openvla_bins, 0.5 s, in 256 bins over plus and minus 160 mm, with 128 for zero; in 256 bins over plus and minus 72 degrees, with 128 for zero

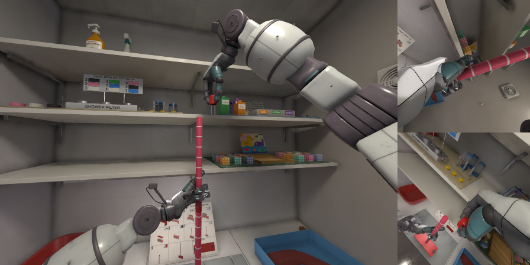R 59 -138 542, -1 100 -4, -49 4 87, 22, tips 22 37 153, 30 80 155, 6 78 154. L 63 221 508, 95 -24 -18, -21 -11 -97, 0, tips 85 -118 98, 31 -43 80, 8 -47 69. Base. Head -12 -2. Camera 1622, 0 -100 4

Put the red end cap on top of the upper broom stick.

93 157 121 128 128 128 16 128 130 127 128 127 127 128 127 127 128 128 128 128 128 128 0 128 128 128 128 128 128 128 128 128 128 128 128 128 128
